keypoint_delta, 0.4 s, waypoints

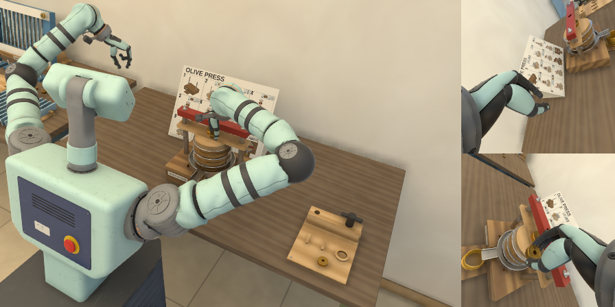R -18 675 947, 0 100 -1, -20 1 98, 24, tips 13 22 104, 20 58 105, 5 58 105. L -362 601 1246, -1 100 -1, -98 -1 -22, 6, tips 13 -26 104, 13 -53 105, 6 -36 62. Base. Camera 1720, 3 62 78, 100 -5 0

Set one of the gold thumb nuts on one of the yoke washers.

R423458593495501516500500487t501518495i499490498m500491497 L499500500497500499505500501t500500500i500500500m500500500 B500500500
